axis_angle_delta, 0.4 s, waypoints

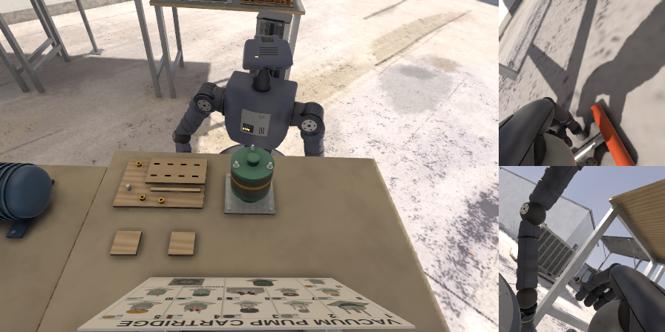R 300 -22 344, 3 76 -65, 2 64 76, 38, tips 15 20 125, 21 73 125, 4 73 125, -12 74 122, -27 76 109. L 350 301 16, -5 16 -99, -100 0 5, 14, tips 15 -27 124, 15 -67 125, 6 -43 74, -10 -40 66, -22 -39 60. Base. Camera 1024 144 1490, -65 -11 -75, -23 97 6

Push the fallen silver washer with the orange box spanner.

right position: 0.0 0.0 0.0; gripper: 3.8; thumb: 0.0 0.1 0.0; index: 0.0 0.0 0.0; middle: 0.0 -0.1 0.0; ring: 0.0 -0.1 0.1; little: 0.0 -0.1 0.0
left position: -0.1 0.0 0.0; rotation: 0.04 -0.98 -0.17 5.0; gripper: 0.7; thumb: 0.0 -0.4 0.0; index: 0.1 0.6 0.0; middle: 0.0 0.0 0.0; ring: 0.0 0.0 0.0; little: 0.0 0.0 0.0
base: 0.0 0.0 0.0
